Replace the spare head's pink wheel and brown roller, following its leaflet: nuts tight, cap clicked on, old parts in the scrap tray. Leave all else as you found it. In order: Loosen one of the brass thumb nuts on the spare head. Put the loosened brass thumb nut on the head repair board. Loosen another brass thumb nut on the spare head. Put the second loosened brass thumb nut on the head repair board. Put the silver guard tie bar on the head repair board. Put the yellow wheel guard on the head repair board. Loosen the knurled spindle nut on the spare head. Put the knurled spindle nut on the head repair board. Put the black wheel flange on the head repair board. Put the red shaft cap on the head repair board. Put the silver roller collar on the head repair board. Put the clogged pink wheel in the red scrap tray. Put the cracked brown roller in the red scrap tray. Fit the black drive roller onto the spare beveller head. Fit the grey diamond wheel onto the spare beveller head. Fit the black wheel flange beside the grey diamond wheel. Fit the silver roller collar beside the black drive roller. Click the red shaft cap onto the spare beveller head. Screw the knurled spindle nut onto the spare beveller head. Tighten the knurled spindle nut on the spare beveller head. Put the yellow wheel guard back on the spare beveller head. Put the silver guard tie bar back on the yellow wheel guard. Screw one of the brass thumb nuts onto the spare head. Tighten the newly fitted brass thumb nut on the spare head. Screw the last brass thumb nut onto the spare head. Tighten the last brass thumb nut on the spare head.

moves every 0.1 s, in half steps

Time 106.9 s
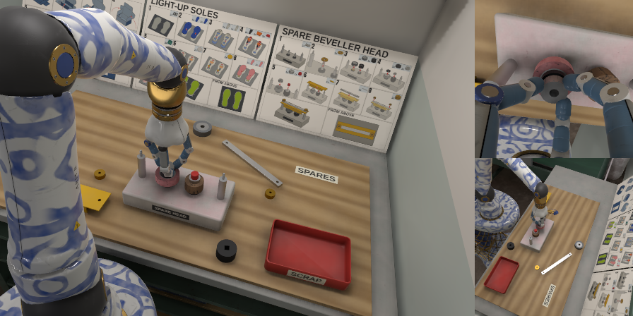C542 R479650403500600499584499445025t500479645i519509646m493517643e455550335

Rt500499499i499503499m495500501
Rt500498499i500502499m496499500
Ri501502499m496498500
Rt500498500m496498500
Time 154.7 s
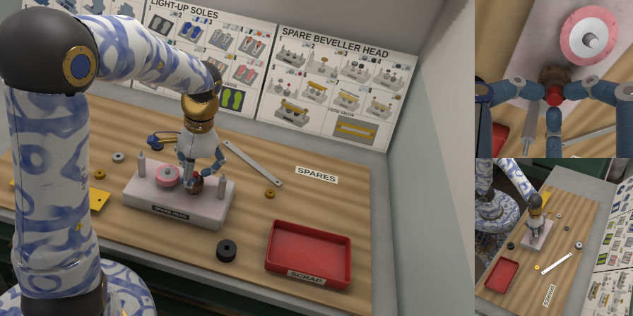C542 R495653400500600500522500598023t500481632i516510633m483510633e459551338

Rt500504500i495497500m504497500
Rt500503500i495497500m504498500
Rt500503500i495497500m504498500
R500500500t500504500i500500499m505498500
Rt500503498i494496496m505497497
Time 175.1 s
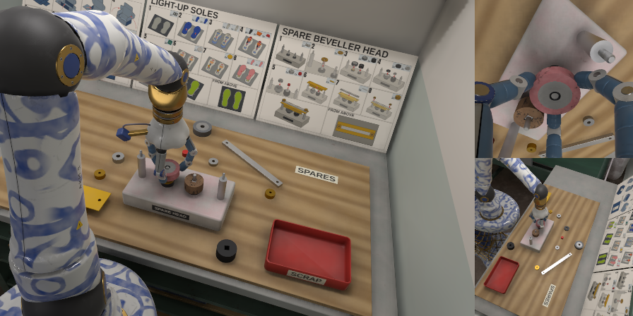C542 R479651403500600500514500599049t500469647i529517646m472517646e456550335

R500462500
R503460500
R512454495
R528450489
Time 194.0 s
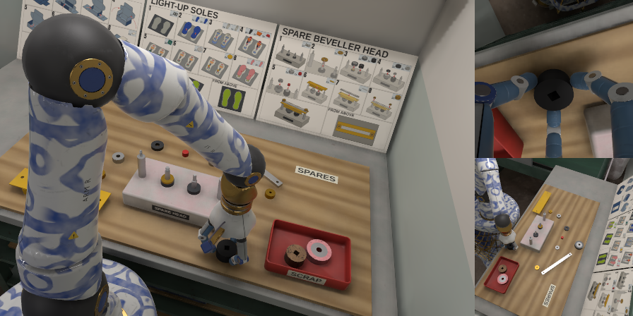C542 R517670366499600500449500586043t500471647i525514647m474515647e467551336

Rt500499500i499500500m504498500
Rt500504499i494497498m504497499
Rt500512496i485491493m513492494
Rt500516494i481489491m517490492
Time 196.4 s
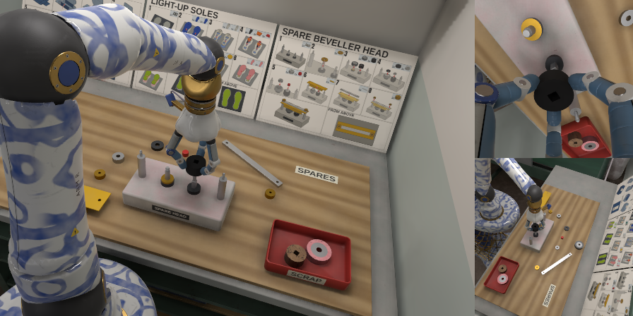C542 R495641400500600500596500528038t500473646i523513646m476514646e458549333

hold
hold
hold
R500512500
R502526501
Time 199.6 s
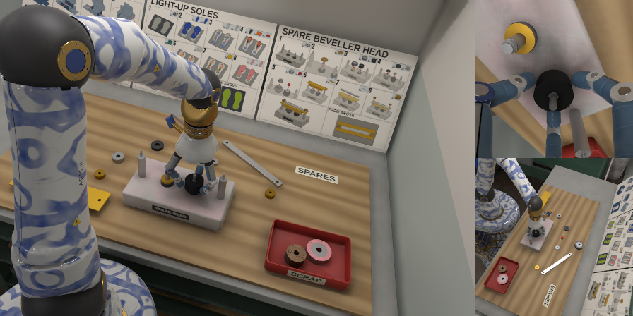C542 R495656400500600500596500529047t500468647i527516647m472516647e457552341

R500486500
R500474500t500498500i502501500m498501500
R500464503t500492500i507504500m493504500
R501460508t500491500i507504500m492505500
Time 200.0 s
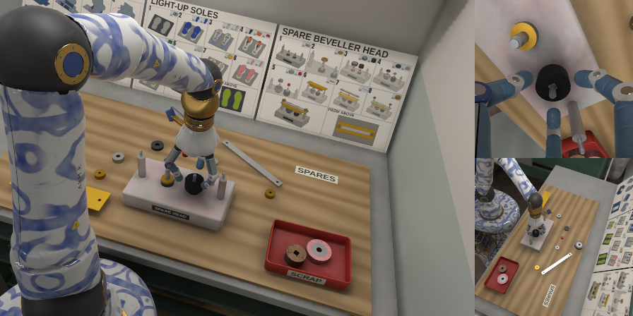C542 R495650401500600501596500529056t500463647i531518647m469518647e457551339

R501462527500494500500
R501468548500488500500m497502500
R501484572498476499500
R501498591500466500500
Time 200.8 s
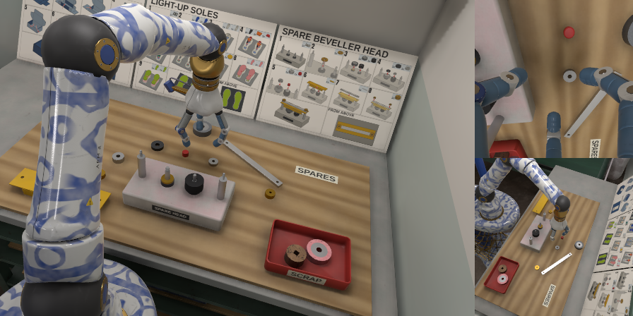C542 R495649431500600499576501565066t500459647i535520647m464520647e458563363

R502532602503454500500
R502534602503452500500
R502536599503454500500
R503536595503460500500
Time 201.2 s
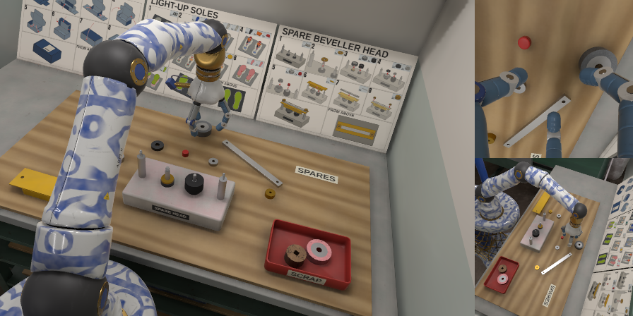C542 R495657455500600499547501588066t500459647i535520647m464520647e463578379

R502534584503470500500
R502528571503480500500
R502522552503490500500
R503516537503496500500
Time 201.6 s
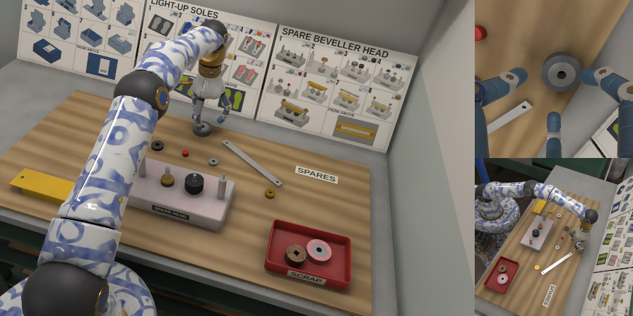C542 R496662467500600499536501593066t500459647i535520647m464520647e470597390

R500508518
R499502507
hold
hold
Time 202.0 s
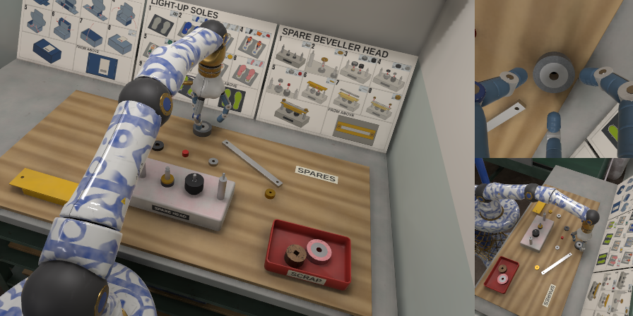C542 R495663469500600500535500594066t500459647i535520647m464520647e471601392

R494512500
R490524499
R492528501
R496528499
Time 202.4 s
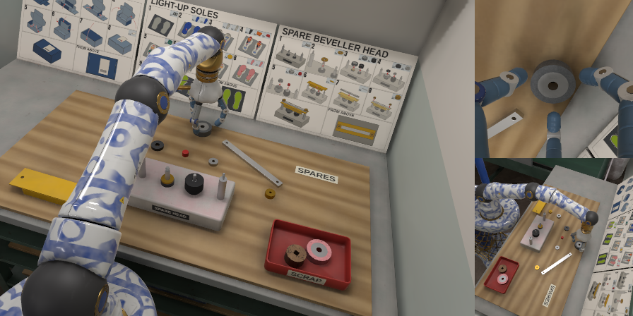C542 R494668470500600500535500593066t500459647i535520647m464520647e470601392

R498526499
R500520500
R500512500
hold
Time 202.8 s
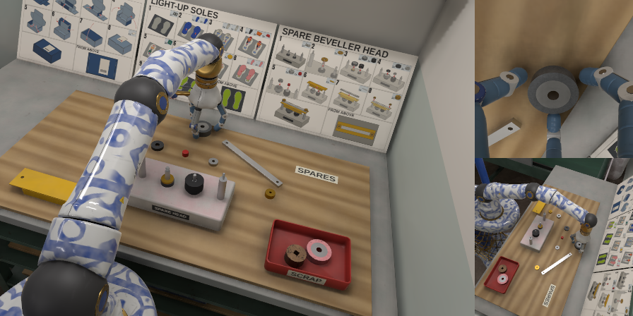C542 R494672469500600500536500593066t500459647i535520647m464520647e469601392

hold
Rt500503500i497498500m502499500
Rt500505500i495497500m504498500
Rt500505500
Rt500505500i495497500m504497500
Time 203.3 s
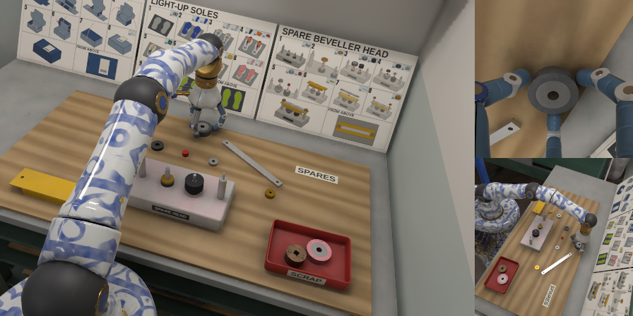C542 R494672469500600500535500593058t500463647i531518647m467519647e469601392

Rt500505500i495497500m504497500
Rt500505500i495497500m504497500
Rt500500499i499500500m505498500
Rt500504499i494497498m505498499
Rt500512496i484491494m514492495
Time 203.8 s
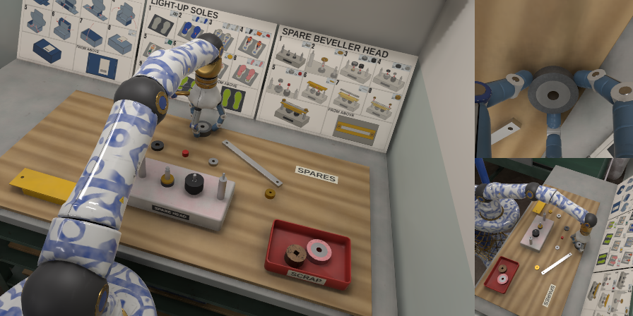C542 R494672469500600500535500594052t500465647i529517647m471517647e469601392

Rt500520493i476486488m522487490
Rt500522492i474485487m524486488
Rt500521493
Rm524487489
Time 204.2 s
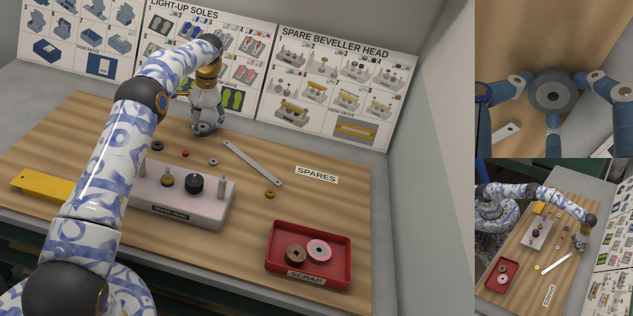C542 R494672469500600500535500593048t500467646i527516646m472516646e469601392

Rt500520493i476484488
hold
R500496500
R500484497
R498470490
R494460474500498500500e479450482
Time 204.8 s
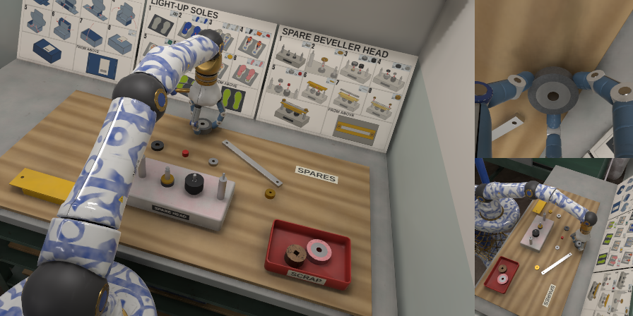C542 R494669469500600500535500593048t500467646i527516646m472516646e469599391

R489456454e468426467
R485454434500494500500
R481454418500492500500
R479454408499490502500
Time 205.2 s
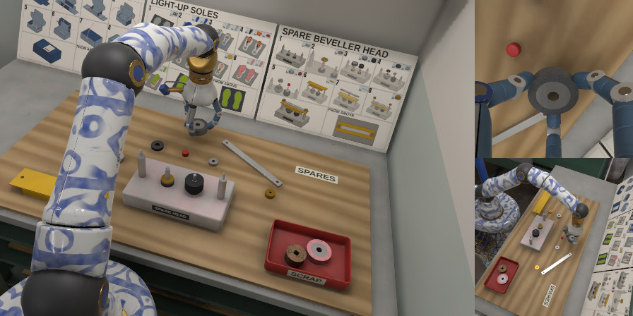C542 R490659454500600501531499595048t500467646i527516646m472516646e462580381

R477456404497488500500
R477460404497488500500
R477462404497488500500
R479464402497488500500
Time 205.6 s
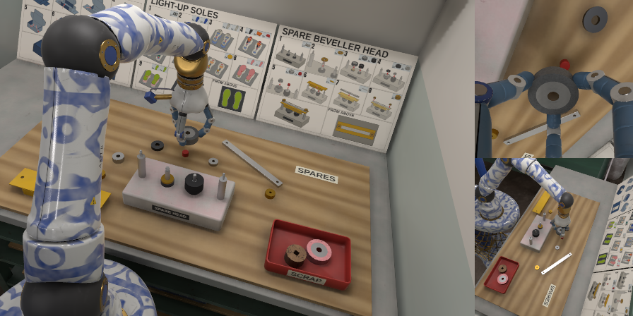C542 R486651434500600501522499597048t500467646i527516646m472516646e458563364

R477466401497490500500
R477468404497490500500
R478470409497490500500
R481476421497492500500
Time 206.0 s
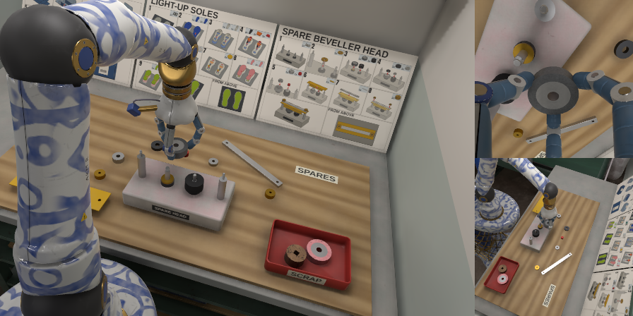C542 R482645416500600501516499599048t500467646i527516646m472516646e457553344

R485482432
R488490450497498500500
R490496465
R497498482
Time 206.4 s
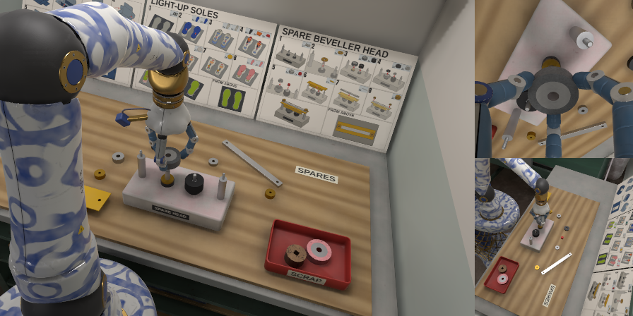C542 R479643404500600501514499599048t500467646i527516646m472516646e458549332

R500498494
R500498500i476483488
hold
R500500500
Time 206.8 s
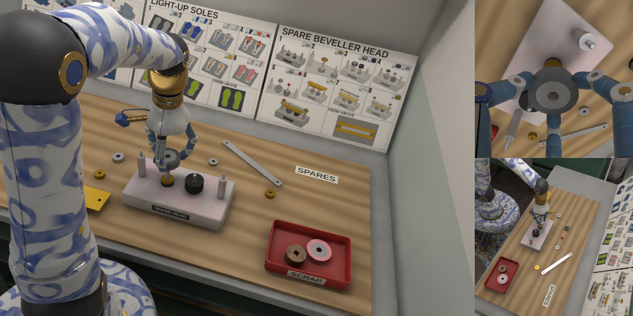C542 R479643404500600500514500599048t500467646i527516646m472516646e458549331

R500512500
R498526499
R498528499
R498522499
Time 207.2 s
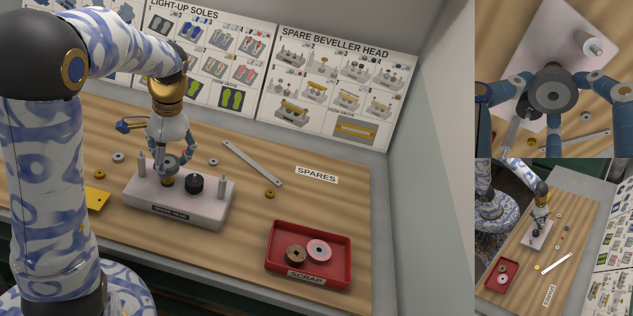C542 R479648404500600500514500599048t500467646i527516646m472516646e458550333

R500516500
R500514500
R500508500
hold
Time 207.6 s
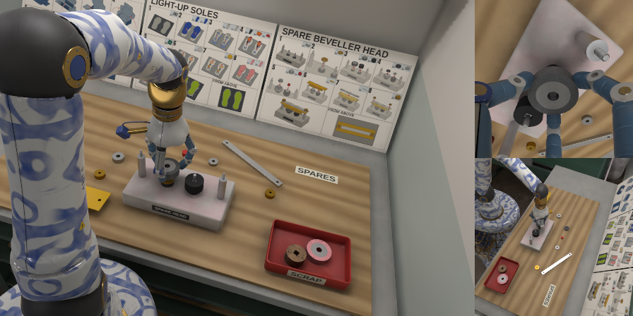C542 R479651404500600500514500599048t500467646i527516646m472516646e458550335

hold
R500510500
R500522500
R500526500
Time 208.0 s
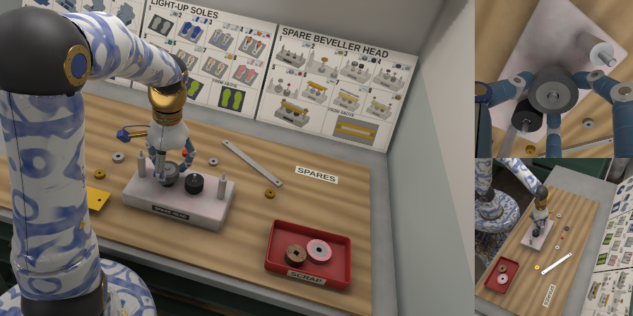C542 R479654404500600500514500599048t500467646i527516646m472516646e458550336

R500520500
R500512500
hold
hold
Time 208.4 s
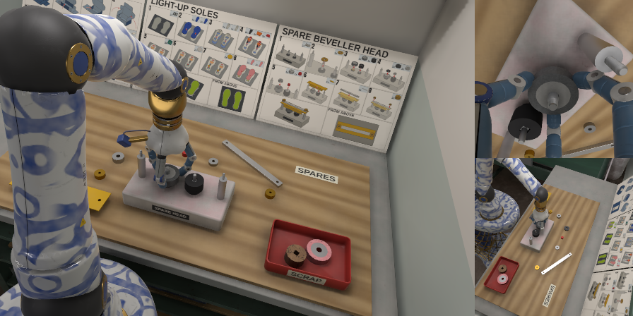C542 R479657404500600500514500599048t500467646i527516646m472516646e457551338

hold
Rt500515495i482487492m519489492
Rt500505499i494495498m507496498
Rt500499500i501500500m499500500
Rt500499500i501501500m499501500
Rt500499500i501501500m499501500
Rt500498500i501501500m498501500
Rt500498500i502501500m498501500
hold
Ri502501500
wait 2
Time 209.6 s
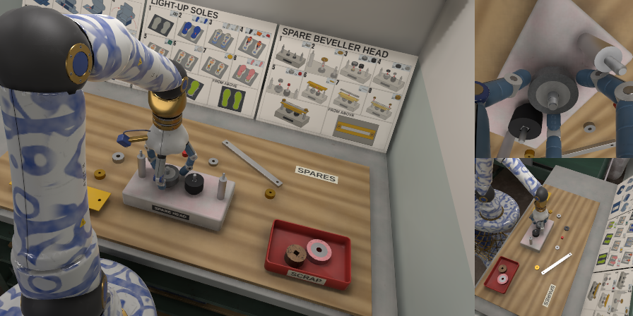C542 R479656404500600500514500599058t500463647i532518647m468518646e457551338

R500490500
R500478500
R500466500
R500462500
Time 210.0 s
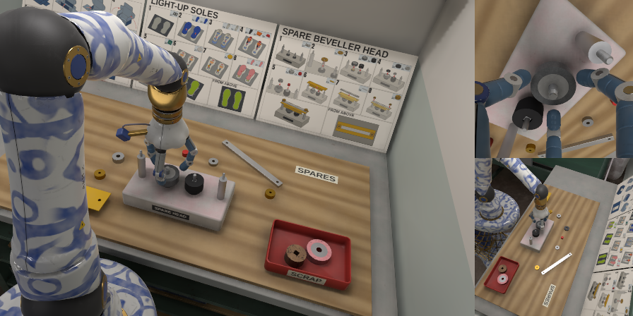C542 R479651404500600500514500599058t500463647i532518647m468518646e458550335

R500462500
R500468500
R500482500
R500494500
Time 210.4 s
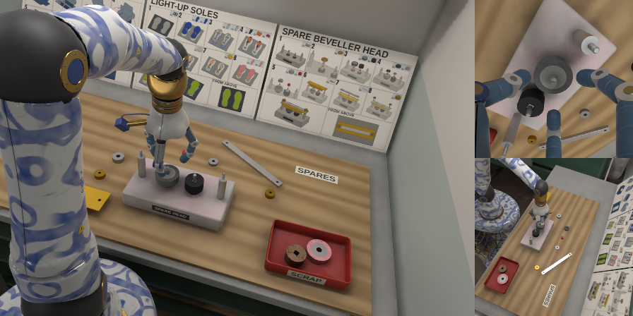C542 R479646404500600500514500599058t500463647i532518647m468518646e458549332

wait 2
Rt500499500i501501500m499501500
Rt500493502i506504502m494504502
Rt500479504i518511503m482511504
Rt500469503i530517502m470518502
Rt500465498i532518498m468518498
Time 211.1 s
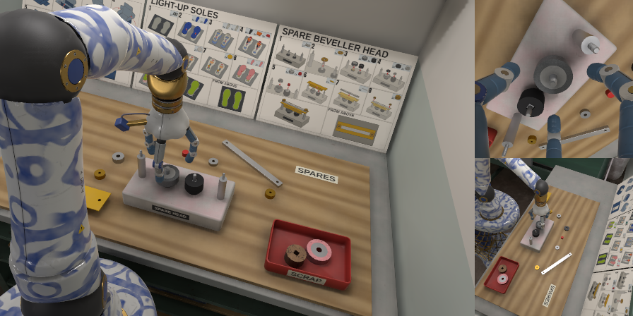C542 R479646404500600500514500599097t500443651i548528650m452528651e458549332

Ri523513496m477513496
Rt500486497
Rt500494498
hold
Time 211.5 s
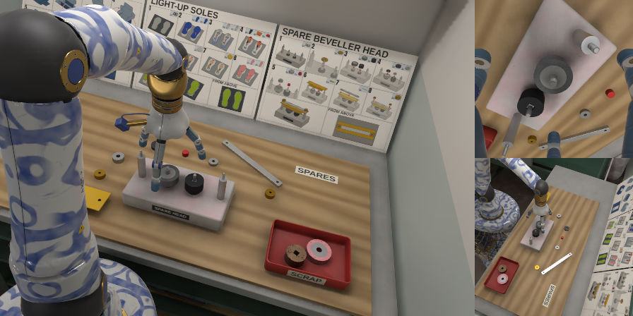C542 R479646404500600500514500599142t500418647i571541647m429541647e458549332

R500498500t500506500i498499500m502499500
R499492502t500514500i493496500m507496500
R499486504i490494500m510494500
R497482513t500509499i490494499m509495499
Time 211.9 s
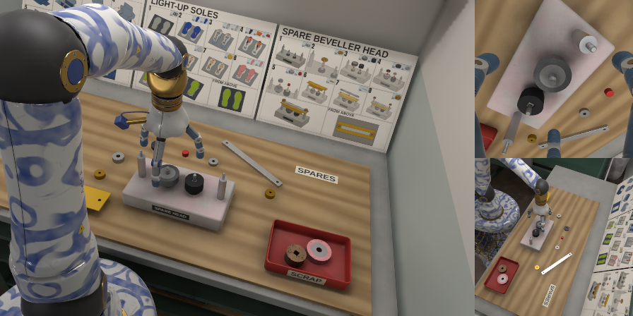C542 R478644404500600500514500599130t500430647i564537647m436537647e458549332

R495482522t500505500i491495500m509495500
R491484529t500504500i490494500m509494500
R488484535t500504500i490494500m510494500
R486488544t500505500i490494500m510494500
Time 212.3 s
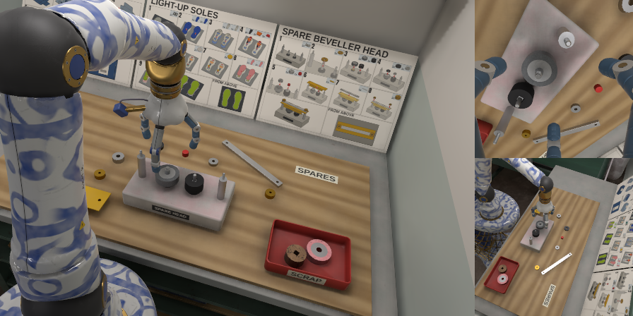C542 R477641410500600500514500599107t500436647i552530647m447530647e457550336

R484492549500502500500t500507500i490494500m510495500
R481500555t500508500i490494500m510494500e481518550
R482504558t500508500i490494497m510494498
R480510560t500508500i490494493m510494494
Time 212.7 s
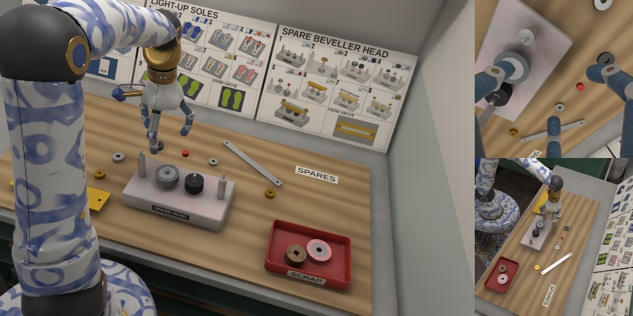C542 R473640421500600499515501599083t500445647i540523646m459524646e454554346

R482514558501502498500t500508500i490494489m510494490
R483522557t500508500i490495489m511494488
R483526554t500511494i496498494m504498494
R484532549502502501500t500512490i497498496m504498495
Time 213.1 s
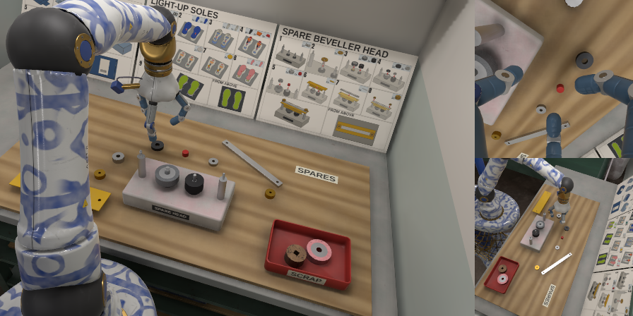C542 R469644432501600499516501599059t500454647i529517635m471517635e452559357

R484538547t500512488
R488544542t500509495i497498498m503498498
R490548536503502500500t500506501i492495496m508495496
R492550528t500498501i500501500m499500500
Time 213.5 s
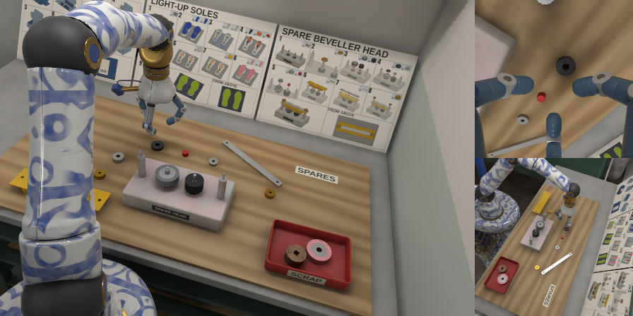C542 R466654442500600499517501599043t500469637i525514632m475514632e450566367

R493548520t500500496i502501501m498501501
R495544515t500499496
R498540509t500502497i502501501
R499532504500502500500t500501499
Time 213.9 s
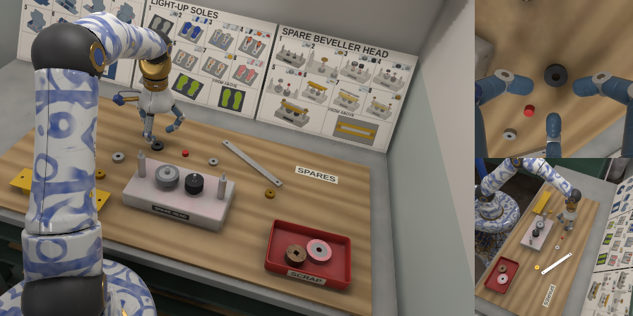C542 R465663446500600500517500598046t500468633i526515632m473515633e450570372

R499528502
R499522502
R500516500
R500508500
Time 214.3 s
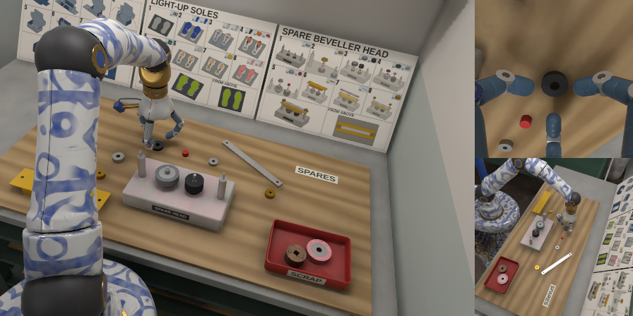C542 R464668446500600499518501598045t500469633i527515633m473515633e449572373

hold
hold
hold
R502510501
R503522503
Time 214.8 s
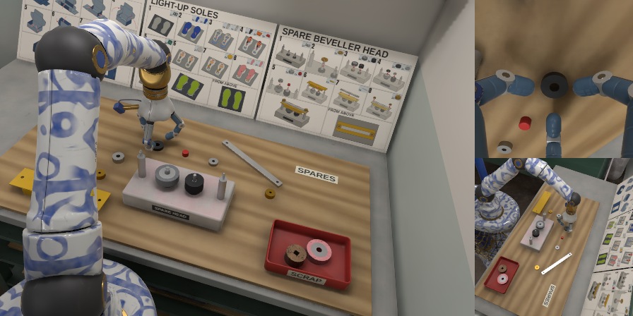C542 R464669446500600500518500598045t500469633i527515633m473515633e449573374

R502526501
R500524500
R500520500
R500516500
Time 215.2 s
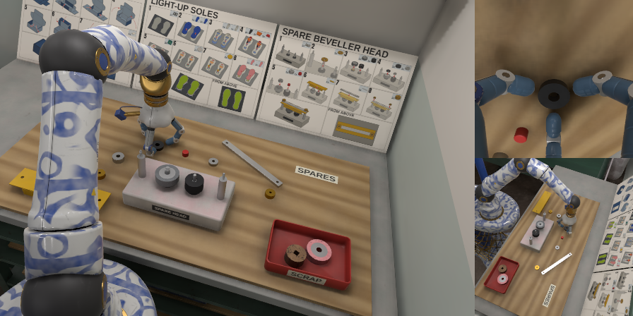C542 R465675446500600500518500598045t500469633i527515633m473515633e450575376

R500508500
hold
hold
Rt500503500i496498500m505498500
hold
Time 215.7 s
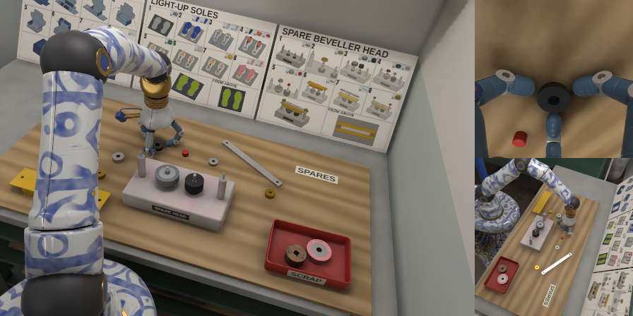C542 R465676446500600500518500598044t500470633i526515633m474515633e450575376

Ri496498500m505498500
Rt500506500i496498500m504497500
Ri496498500m504497500
Ri496497500m504497500
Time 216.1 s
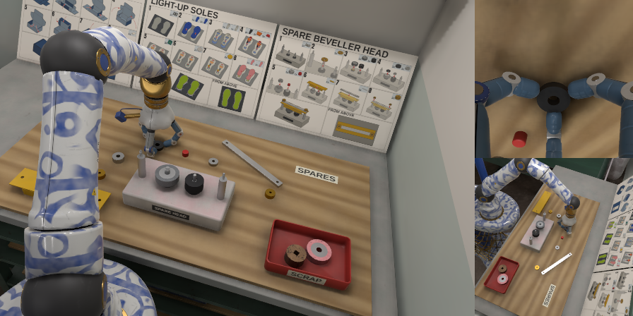C542 R465676446500600500518500598032t500476633i521512633m480512633e450575376

Rt500498500i496497500m501500500
Rt500500498i498499498m503498498
Rt500504497i494497496m507496496
Rt500506497i493496495m509495495
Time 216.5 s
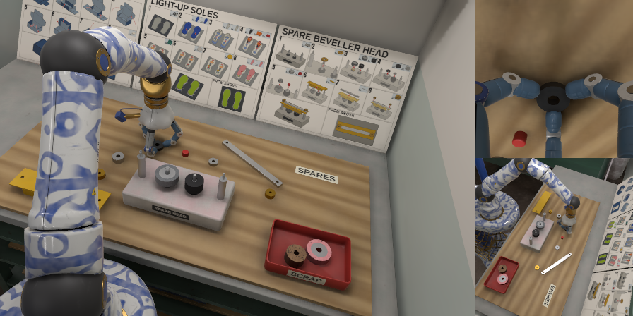C542 R465676446500600500518500598030t500475632i520511632m481511633e450575376

hold
hold
R501484498
R502466494i492497496
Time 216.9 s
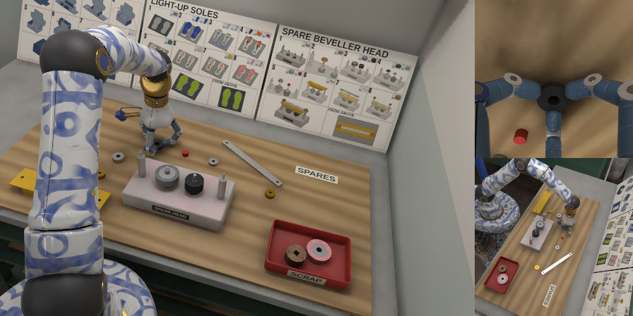C542 R465674446500600500518500598029t500476632i520510632m481510632e450575376

R506450481
R512442465t500505498i492496496m508496495
R520438443500502500500m509496495
R526438427t500506497i490495495m510495494
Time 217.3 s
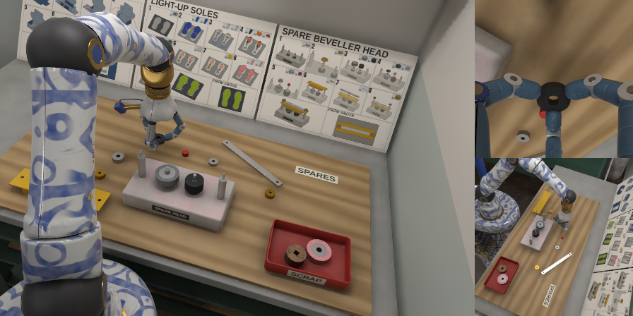C542 R468662437500600500519500598029t500476632i520511632m482510632e451566367

R528440416500502500500i490495494
R529446411500504500500
R530454407t500507497
R529460409497502500500
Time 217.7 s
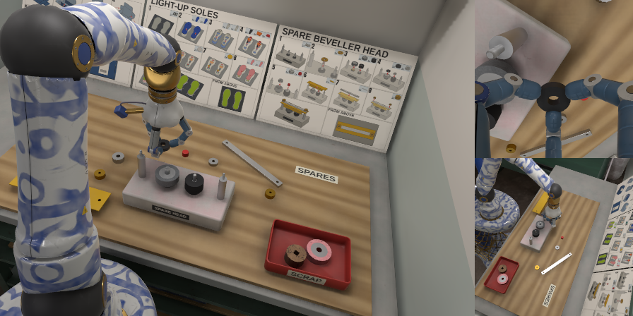C542 R474651419500600502521498598028t500477632i519511632m481510632e454555349

R528470418
R525478432497502500500
R516488448
R510496464t500506497m511495493
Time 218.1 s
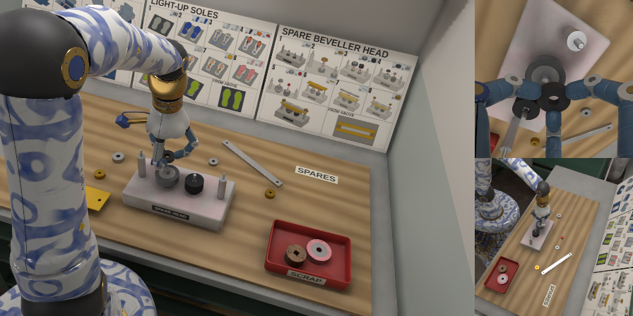C542 R478647406500600501522499598028t500477632i519511632m481510632e458550335

R506500481
hold
hold
hold
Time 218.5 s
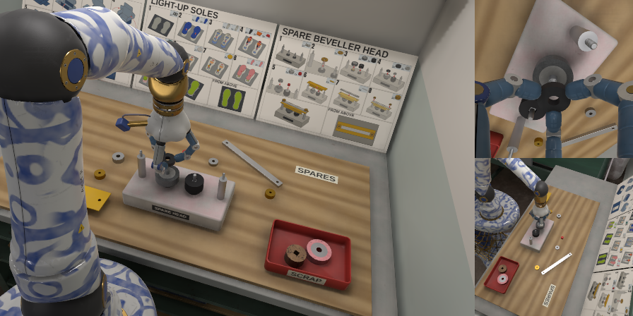C542 R479647404500600501522499598028t500477632i519511632m481510632e458550333

R501512498497500500500
R500522497
R501528498498502499500
R501528498
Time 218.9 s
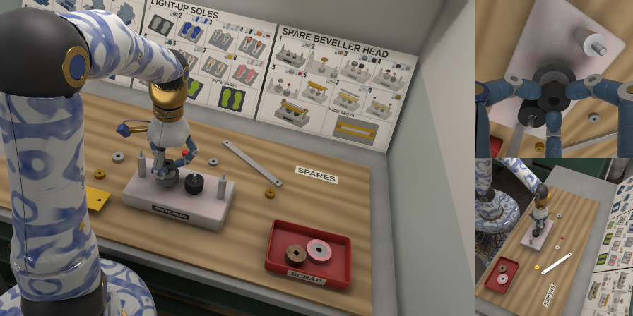C542 R479651404500600499522501597028t500477632i519511632m482510632e458550335

R500522500
R500516500
R500514500m511496493
R500512500
